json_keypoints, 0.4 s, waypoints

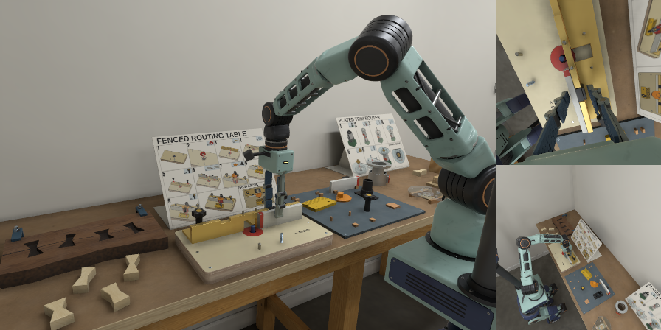R 457 215 78, 1 -1 -100, 100 -1 1, 44. Base. Camera -291 760 474, 82 -50 -28, -51 -86 2
{"arm": {"points": [456.3, 216.1, 197.5, 425.0, 215.4, 77.3, 488.8, 214.7, 77.7]}, "base": [0.0, 0.0, 0.000]}

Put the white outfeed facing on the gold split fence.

{"arm": {"points": [456.4, 215.5, 224.6, 425.1, 214.9, 104.4, 489.0, 214.2, 104.8]}, "base": [0.0, 0.1, 0.000]}
